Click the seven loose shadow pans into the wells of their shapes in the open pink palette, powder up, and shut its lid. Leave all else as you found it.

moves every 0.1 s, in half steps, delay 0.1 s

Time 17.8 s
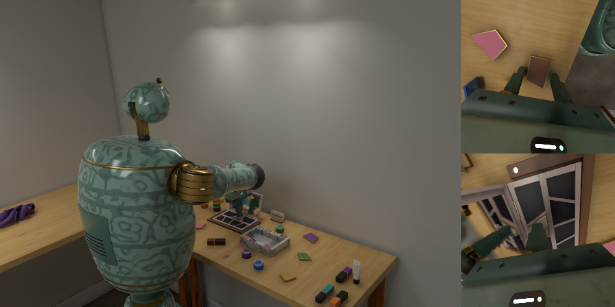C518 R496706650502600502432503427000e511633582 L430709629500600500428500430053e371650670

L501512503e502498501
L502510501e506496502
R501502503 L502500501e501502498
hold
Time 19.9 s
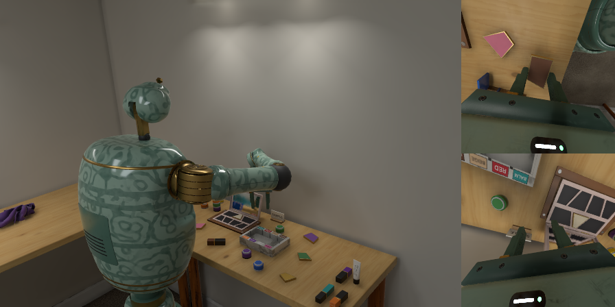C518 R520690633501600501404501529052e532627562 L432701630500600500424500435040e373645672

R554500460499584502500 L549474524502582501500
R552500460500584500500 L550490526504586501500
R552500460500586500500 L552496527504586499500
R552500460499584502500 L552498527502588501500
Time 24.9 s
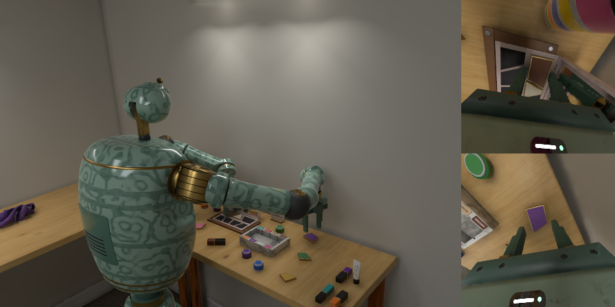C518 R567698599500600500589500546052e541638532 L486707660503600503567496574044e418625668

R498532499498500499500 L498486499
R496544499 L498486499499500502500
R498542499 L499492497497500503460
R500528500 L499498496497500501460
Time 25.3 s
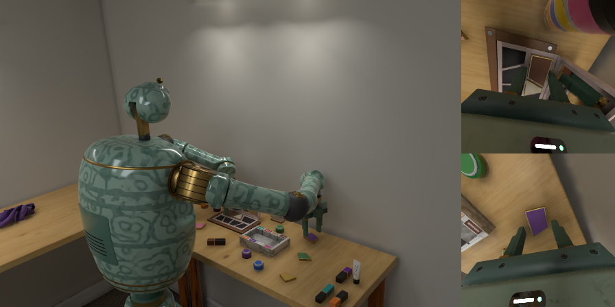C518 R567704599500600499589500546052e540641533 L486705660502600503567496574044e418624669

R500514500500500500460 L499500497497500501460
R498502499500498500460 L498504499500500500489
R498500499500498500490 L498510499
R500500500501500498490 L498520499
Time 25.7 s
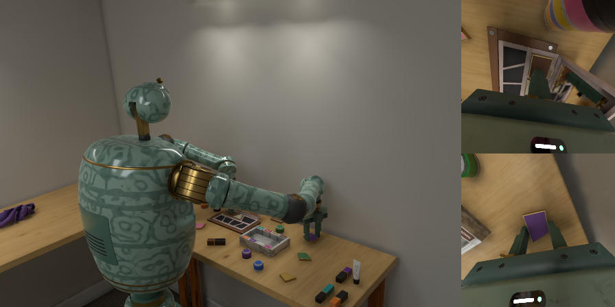C518 R567708599500600499588500547040e539643534 L486705659501600502567498574000e419624669

R500500500501500498490 L498528499
R500500500500500500500 L498528499
hold
L498526499
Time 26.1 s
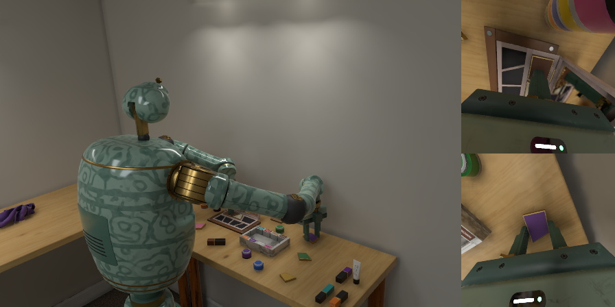C518 R566708599501600500588500547040e539643534 L486707659502600502567497574000e419625668

hold
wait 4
R503500503
hold
hold
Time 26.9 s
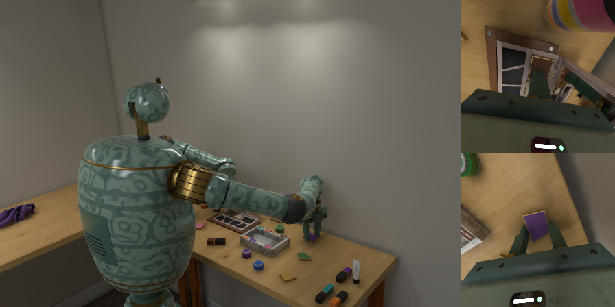C518 R567708599500600500588500547040e539643534 L486707659501600502567498574000e419625668

hold
R502478501 L498504499
R499454504500496500500 L497480497500498500500
R479434514500476500500 L488450492498482499500
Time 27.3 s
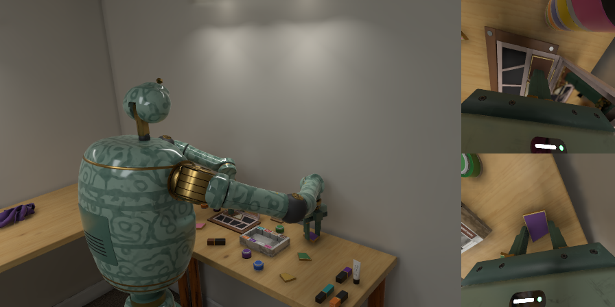C518 R567705599501600500588500547040e539642533 L486707659501600502567498574000e419625668

R455430522500452500500 L476430484499462497500
R445450527500430500500 L472446483499440497500
R442476530500416500500 L474472483498420499500
R442494532500412500500 L476490484497412501500
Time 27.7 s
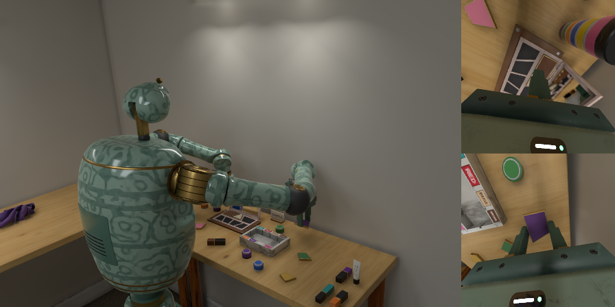C518 R558694604501600500563500578040e542636534 L481695656502600502538498592000e414619672

R442498532501412498500 L474494481497410501500
R440498531501412498500 L474494481498410499500
R440498531501410498500 L474496483498410499500
R442500530498410499500 L474498483498410499500
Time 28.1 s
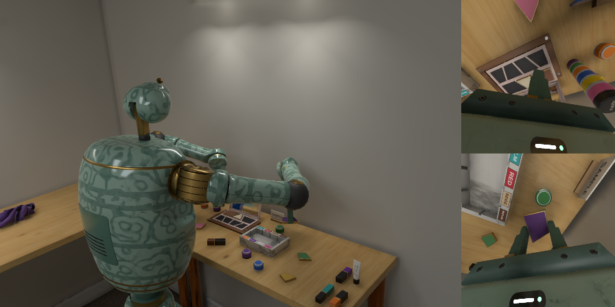C518 R545693611502600500502500600040e541633538 L476694653501600501473499596000e409621674

R442498530498412499500 L474500481498410499540
R440498530499412497500 L474500481498410499540
R440498531499410497500 L474500483498408499537
R442498532499410497500 L474500483498410499500
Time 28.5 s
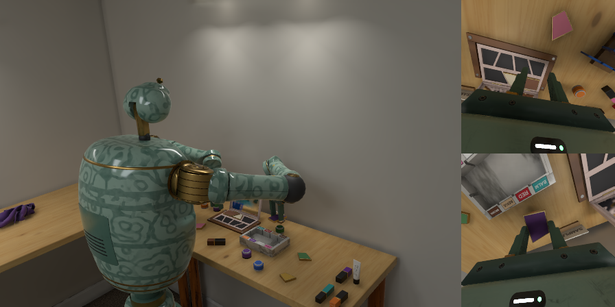C518 R531693618504600501433502574040e539629547 L470694649501600501414500552052e403627675

R442500532498410499500 L472500481498410499500
R443500535496412499500 L472500481497410501500
R444498537497412497500 L474500481497410501500
R446498540497412497500 L474500483498410499500
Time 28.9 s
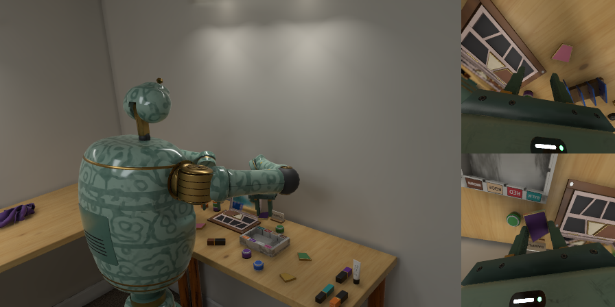C518 R519693626505600501402505518040e536626557 L464694645501600500401501488052e399633675

R450500541497410497500 L474502481500410500500
R452500546496410499500 L474502481499410502500
R455502549496412499500e463494551 L474504481497410501500
R457518549497418497500e457506551 L474506483498410499500
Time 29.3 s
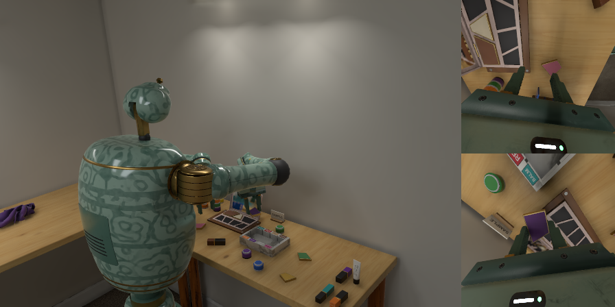C518 R511693634506600501408506461040e531623566 L460694642500600501424501435052e396638674

R462536549497430497500 L474508483498412499500
R475546532499458497500 L474512483500414500500
R490544512500484500500 L476518484499424502500
R500528500 L483528486499450502500
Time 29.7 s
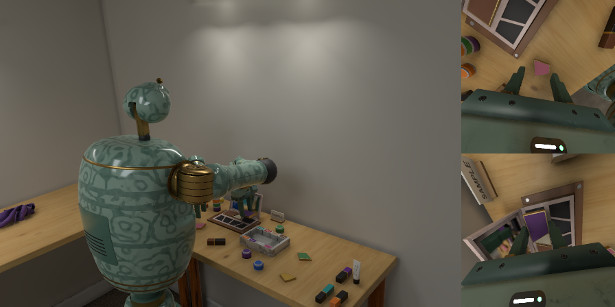C518 R504701643507600501432506427040e521626576 L454696638500600500478500402052e391645672

R501510498502500501500 L490536491500476500500
L493526496
hold
L501500498500500500500
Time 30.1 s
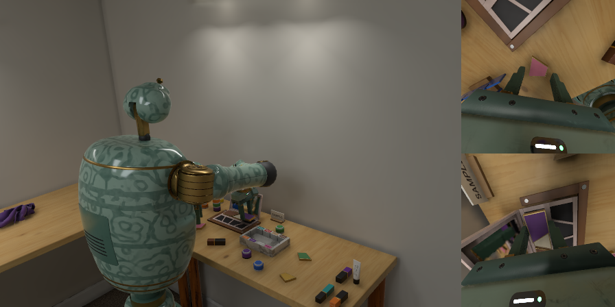C518 R504704643507600502433506426040e521628576 L452702637500600500495500400052e388651669

L501498498
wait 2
R498498499
R497498497
hold
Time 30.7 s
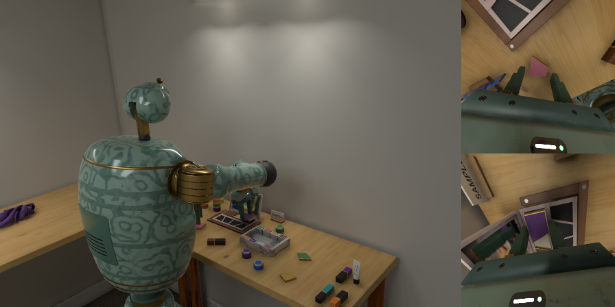C518 R504704642507600502433506426040e521628576 L452702637500600500495500400052e388651669

hold
hold
R503504505
R503508509
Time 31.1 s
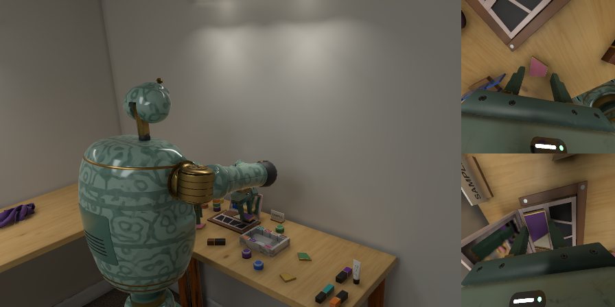C518 R504704642507600502433506426040e521628575 L452702637500600500495500400052e388651669

R502510507
R501510503
R500508500
R498504499
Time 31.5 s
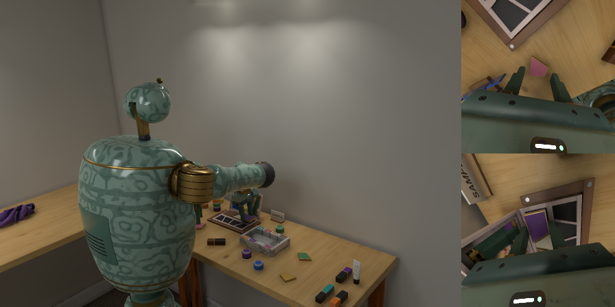C518 R504706644507600502433506426040e519630577 L452702637500600500495500400052e388651669

R496502499
R494500498
R494500498
R494500498501500503500
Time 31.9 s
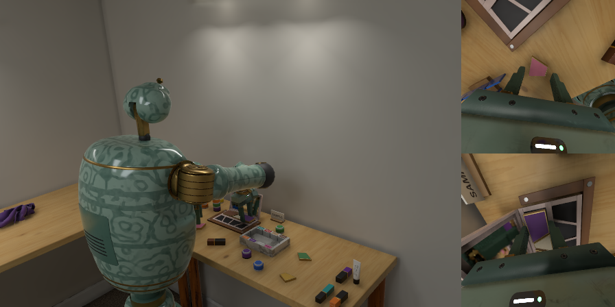C518 R504707644507600502433506426040e519630577 L452702637500600500495500400052e388651669

R496502499503500505500 L498498499
R498502499502500507500
hold
hold
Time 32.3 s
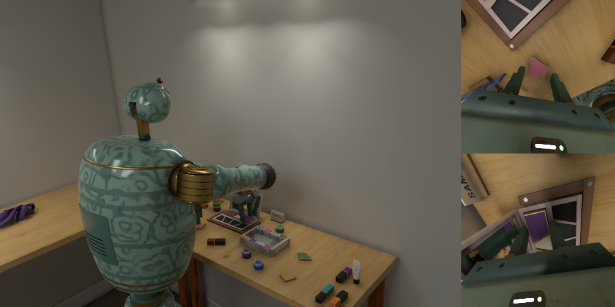C518 R504707644504600503432505426040e520631576 L452702637500600500495500400052e388651669

R498500499500500500510
R498500499500500500504
hold
hold
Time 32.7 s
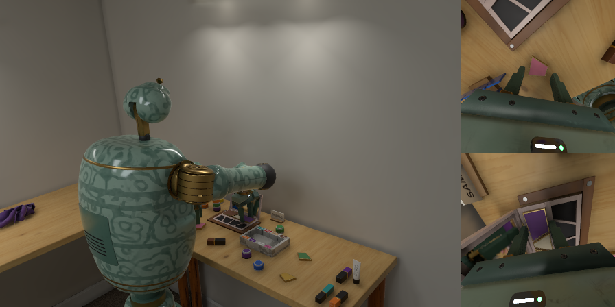C518 R504707644504600503432505426044e520631576 L452702637500600500495500400052e388651669

hold
R501498498
R501496498 L500502500
R500490500 L500512500
R498486499 L500524500
R499488497499500502500 L500530500
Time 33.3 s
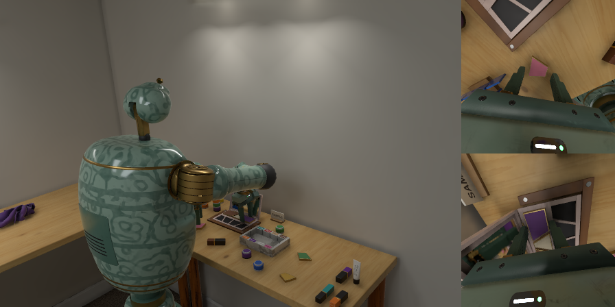C518 R504706644504600503432505426044e520630575 L452704637500600500495500400052e387652668

R499492496497500503460 L499528497
R501498498497500501460 L501516498
R500500500500500500468 L500506500500498500460
R498506499500500500500 L498502499500498500460
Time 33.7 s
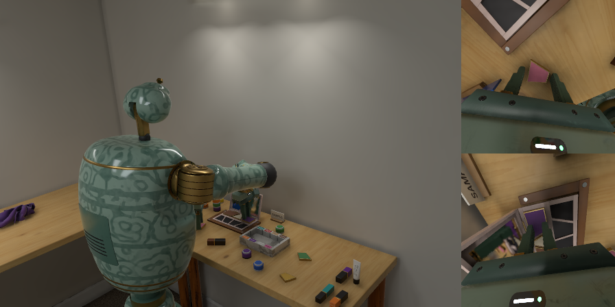C518 R504705643502600502432503426000e520630576 L452708637500600500495500400050e387654667

R499512497 L498500499500500500460
R499520497
R500526500
R500528500
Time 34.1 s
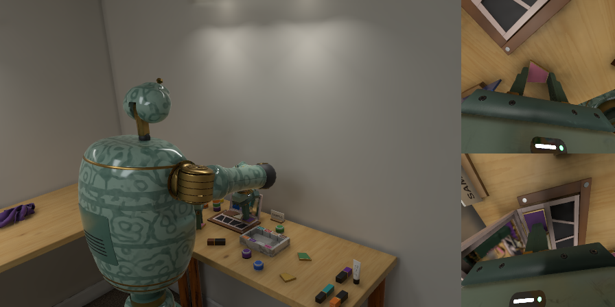C518 R504706643502600502432503427000e520630576 L452708637500600500495500400040e387654667

hold
R501526498
hold
hold
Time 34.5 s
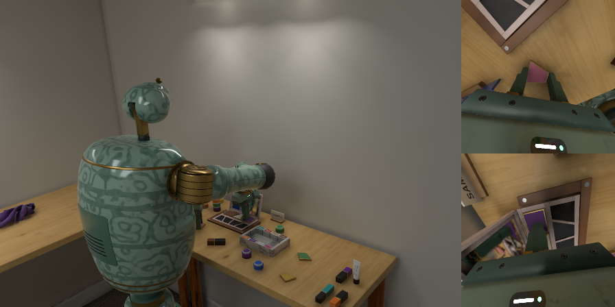C518 R504706643502600502432503427000e519631576 L452708637500600500495500400040e387654667

hold
L503502503
hold
L503502503
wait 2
R501504498 L501484503
R503478497 L505462504500502500500
R515442478500498500500 L522438503500512500500
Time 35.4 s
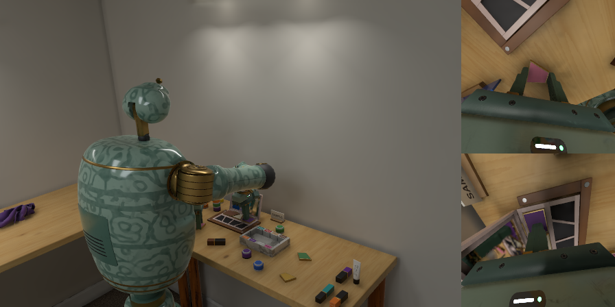C518 R504706643502600501432503426000e520631576 L452707637500600500495500400040e387654667

R529420453500494500500 L544430499502524501500
R551442424500486500500 L575446501504540501500
R566474401499480502500 L601472504506554502500
R574492389497476501500e568486391 L613492506508560502500
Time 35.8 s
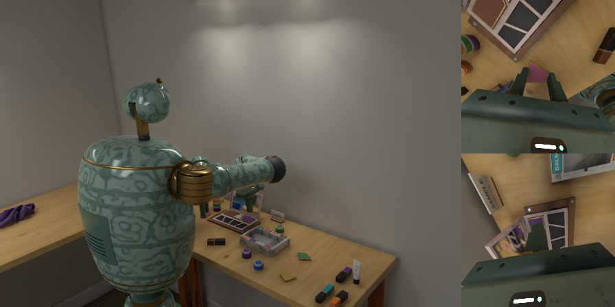C518 R511694631502600502438503422000e534621561 L464694638499600502473501404040e404644669

R576498385497474501540 L614504504508558500500e601456473
R573498387497474501540 L599522504506550500500e587460471
R575500387497474501540 L579540504504540499500e565484466
R575500387498472499540 L545546504503524499500
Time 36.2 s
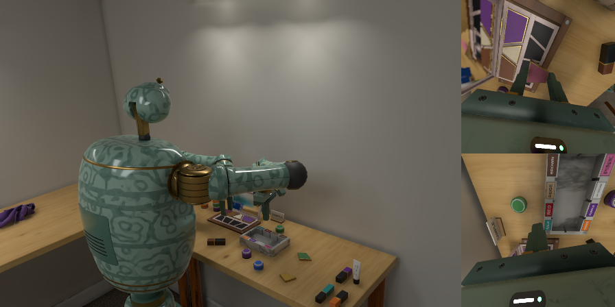C518 R525693611501600502451502413000e543619543 L485696639499600506441504419040e419637664

R574500385496472499540 L515542500
R573498387496474501540 L501526498
R573500389497476501525
R571512394497478501500
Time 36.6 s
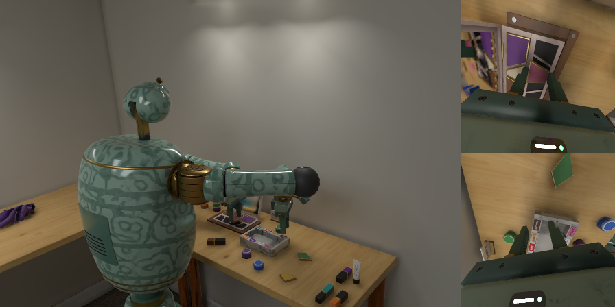C518 R542693584500600501471501404052e546615513 L491704639500600507433505426040e424639660

R561524404498482499500
R538536439498490499500
R517540472
R504526493 L499500502
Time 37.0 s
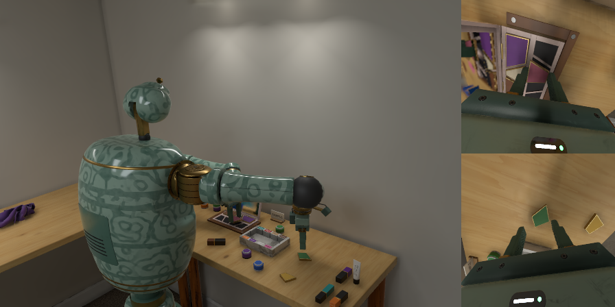C518 R553698568500600500482500402052e545616502 L491704639500600507433505426040e424639660

hold
R498500499
hold
hold
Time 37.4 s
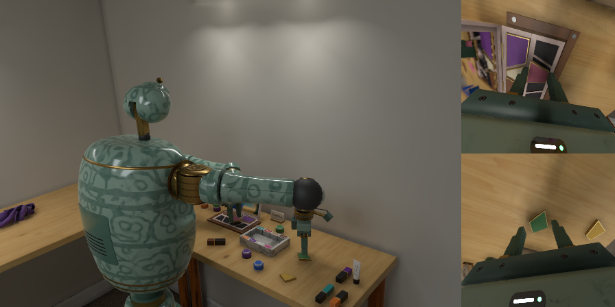C518 R553701567500600500482500402052e545617502 L491704639500600507433505426040e424639660

hold
L499498497
L497498497
hold
hold
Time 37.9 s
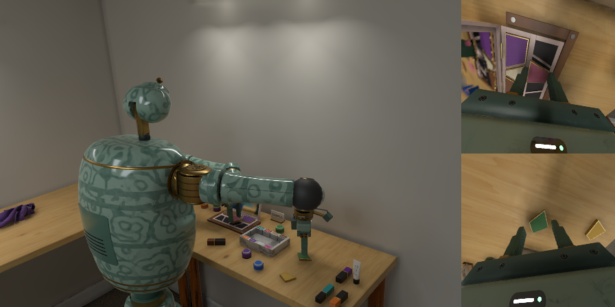C518 R553701567500600500482500402052e545617502 L490704639500600507433505426040e424639660

hold
L500504500
L499510502e504496501
L499512502e504494501
L500510500e504494501
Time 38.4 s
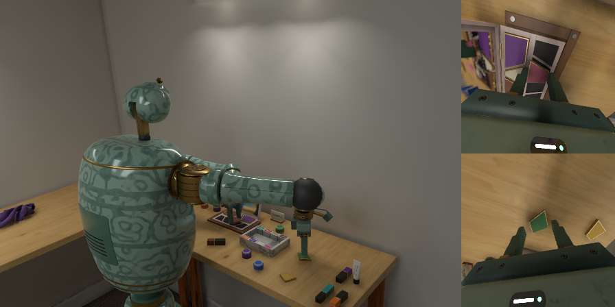C518 R553701567500600500482500402052e545617502 L490706639500600507433505426040e424639660

L498506499e503498499
L498504499
L499504497
L497504495
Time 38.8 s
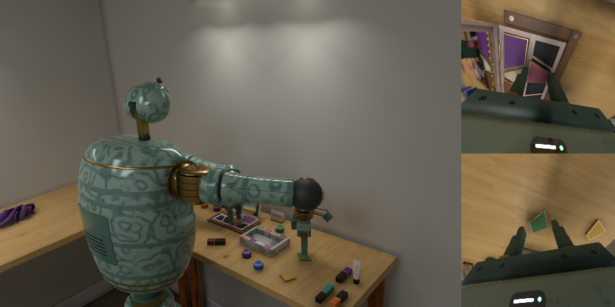C518 R553701567500600500482500402052e545617502 L490706639500600507433505426040e424638660

L498504493497502501500
L498504493494502500500
L497506495492500500500
L498504499492500498500
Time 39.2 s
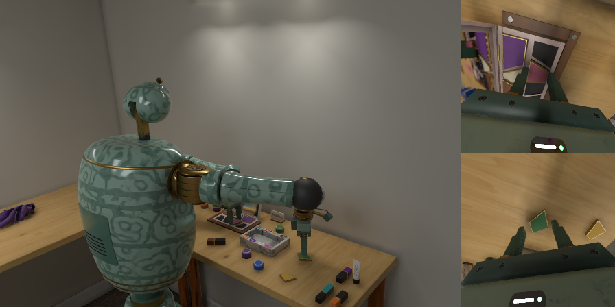C518 R553701567500600500482500402052e545617502 L490707639501600504433504426040e423639661

hold
hold
L500502500500500500500
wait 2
L498502499500500500510
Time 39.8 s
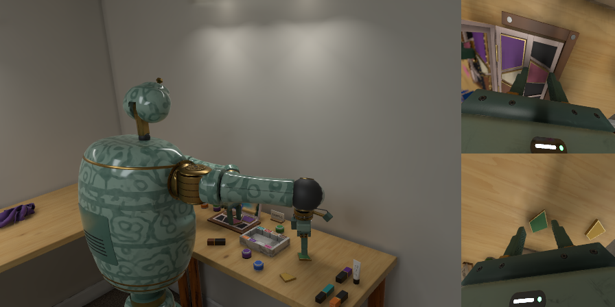C518 R553701567500600500482500402052e545617502 L490707639501600502433503426040e423640661

L498500499500500500504
hold
hold
hold
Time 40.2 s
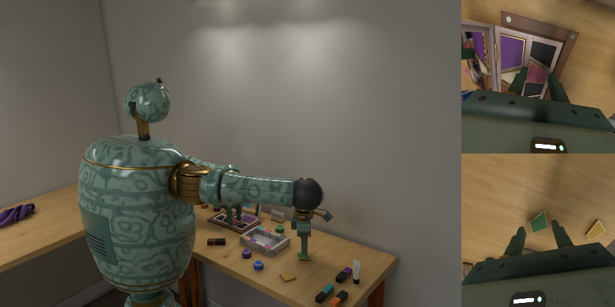C518 R553701567500600500482500402052e545617502 L490707639501600502432502426044e422640661

L500498500
R500502500 L500496500
R500512500500498500500 L500490500
R497524501 L500486500
R496530501 L499488502497500501500
